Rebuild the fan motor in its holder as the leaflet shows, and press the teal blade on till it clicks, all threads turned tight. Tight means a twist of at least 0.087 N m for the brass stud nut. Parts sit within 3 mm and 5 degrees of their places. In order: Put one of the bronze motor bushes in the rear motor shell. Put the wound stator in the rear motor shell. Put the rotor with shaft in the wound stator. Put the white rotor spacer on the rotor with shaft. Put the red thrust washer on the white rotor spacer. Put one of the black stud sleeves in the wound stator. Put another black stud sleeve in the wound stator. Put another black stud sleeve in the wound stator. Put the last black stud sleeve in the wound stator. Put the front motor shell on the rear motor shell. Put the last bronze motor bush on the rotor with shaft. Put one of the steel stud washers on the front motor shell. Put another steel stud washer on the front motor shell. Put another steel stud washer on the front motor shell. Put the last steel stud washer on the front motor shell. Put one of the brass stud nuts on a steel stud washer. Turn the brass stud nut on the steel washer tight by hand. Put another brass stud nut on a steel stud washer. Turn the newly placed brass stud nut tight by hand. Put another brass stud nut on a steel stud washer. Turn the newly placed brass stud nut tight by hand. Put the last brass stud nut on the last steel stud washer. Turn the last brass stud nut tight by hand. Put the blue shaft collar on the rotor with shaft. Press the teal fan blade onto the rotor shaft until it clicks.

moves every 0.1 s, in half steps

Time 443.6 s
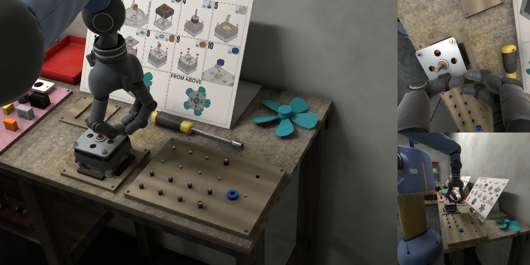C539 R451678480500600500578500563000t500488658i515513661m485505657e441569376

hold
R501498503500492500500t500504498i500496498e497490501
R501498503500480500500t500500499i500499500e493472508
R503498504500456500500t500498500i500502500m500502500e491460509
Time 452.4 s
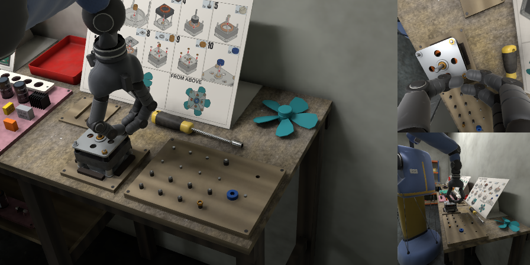C539 R451678480500600500578500563000t500488658i515513661m485505657e439560378

R501498503500492500500t500504498i500494498
R502498501500480500500t500501500i500499500
R503498504500450500500t500499500i500501500m500501500e496486507
R503500506500420500500t500497500i500503500m500503500
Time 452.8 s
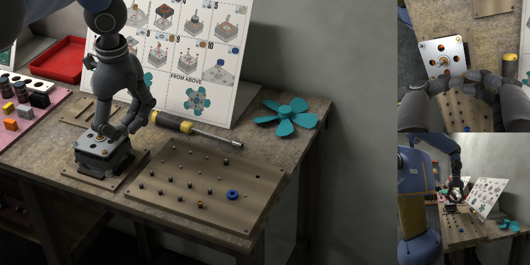C539 R452678481500600500559500581000t500488659i515513661m485505657e438558379

R501498507500404500500t500496500i500505500m500505500e495478513
R501498507500402500500i500502500m500506501
R501496507500402500500i500500499m500506502e493476512
R498496508502400501500m500505502
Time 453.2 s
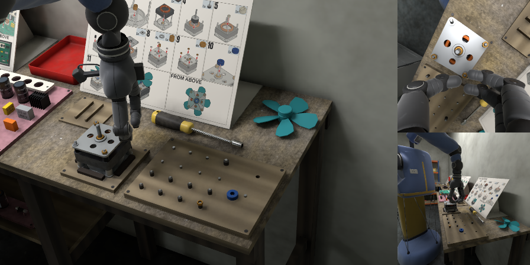C539 R453678482500600500489500599007t500484659i515516661m485512658e437553382

R495496509500400500500m500504502e493476512
R496498507500402500500e493474517
R496498507500402500500e491474516
R494498506502404501500t500505500i500495500m500496501e492478514
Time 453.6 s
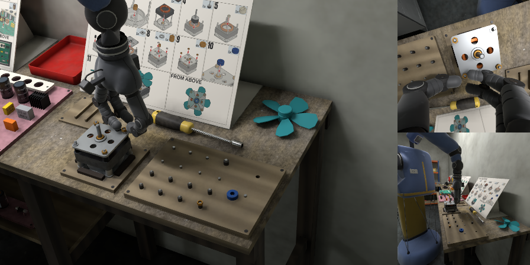C539 R452678483500600500425500566008t500484659i515516660m485514660e435547386

R493496505500414500500e493480512
R494496503500438500500t500505500i500495500m500495500e495486509
R496498503500476500500t500504500i500500499m500495500
R500498500500518500500t500501498i500497498m500499499
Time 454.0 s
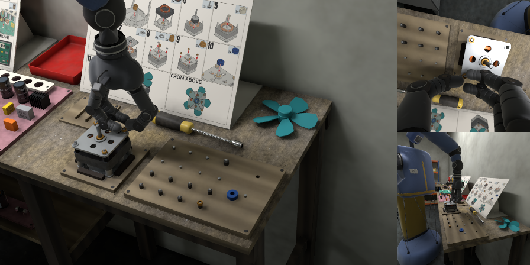C539 R451678484500600500407500537000t500488660i515514661m485509660e434543388

R501498498500560500500t500503497i500495497m500498498
R501498498500588500500t500505495i500492496m500497497e510528485
R502498496498600499500t500506496
R502498496499600497500t500507496i500491496m500497499
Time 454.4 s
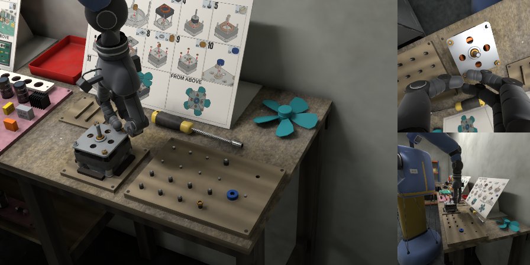C539 R452678483500600500449500586000t500488659i515514661m485506658e436548385

R501498498499600497500e510530482
R500498496500598500500
R499498497500598500500e509528484
R497500496498598499500t500507496m500499500
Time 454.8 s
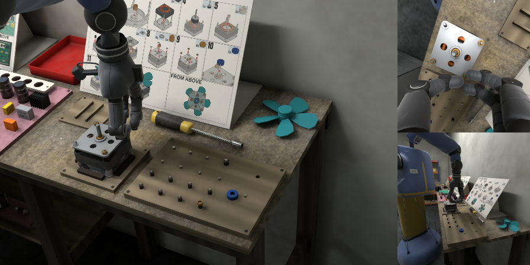C539 R452678481500600500520500598000t500489659i515513661m485505657e437554381

R497500496498596499500e507526488
R496500498500590500500
R496500498500580500500
R498500499498552499500t500503498i500496498
